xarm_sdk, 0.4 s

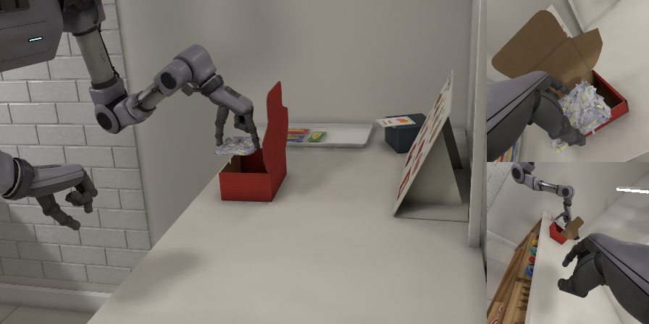R 476 -199 160, 13 37 -92, -2 93 37, 13, tips 15 27 124, 22 66 125, 5 44 74, -11 40 66, -27 38 59. L 411 348 118, 0 0 -100, -94 -34 0, 58, tips 15 2 125, 25 -96 127, 5 -45 63, -12 -43 56, -28 -40 51. Base. Camera 1304 -820 588, -57 75 -34, 81 58 -8
right.set_servo_cartesian([475.7, -199.1, 160.4, 158.0, 7.3, 178.2])
right.set_gripper_position(116)
right.move_thumb(14.9, 26.9, 124.1)
right.move_index(22.2, 66.4, 125.2)
right.move_middle(5.0, 43.5, 73.9)
right.move_ring(-11.3, 40.0, 65.8)
right.move_little(-27.1, 38.0, 59.2)
left.set_servo_cartesian([410.5, 348.1, 117.7, -179.9, 0.2, -70.4])
left.set_gripper_position(514)
left.move_thumb(15.3, 2.5, 125.1)
left.move_index(24.9, -95.7, 127.2)
left.move_middle(5.0, -45.4, 62.7)
left.move_ring(-11.8, -43.2, 56.0)
left.move_little(-27.7, -40.0, 51.0)
base.move(0.0, 0.0, 0.0)

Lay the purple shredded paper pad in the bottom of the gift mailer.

right.set_servo_cartesian([476.4, -198.7, 160.6, 157.9, 7.4, 178.2])
right.move_thumb(14.9, 27.0, 124.1)
right.move_index(22.4, 66.3, 125.2)
right.move_middle(5.0, 43.5, 74.0)
right.move_ring(-11.5, 40.4, 66.0)
right.move_little(-27.2, 38.0, 59.3)
left.set_servo_cartesian([443.2, 357.0, 86.1, -180.0, 0.2, -75.9])
left.set_gripper_position(380)
left.move_thumb(15.8, -3.7, 125.9)
left.move_index(24.0, -90.8, 128.0)
left.move_middle(5.0, -44.6, 63.3)
left.move_ring(-11.7, -43.3, 56.0)
left.move_little(-27.5, -40.0, 50.9)
base.move(0.0, -0.2, 0.0)
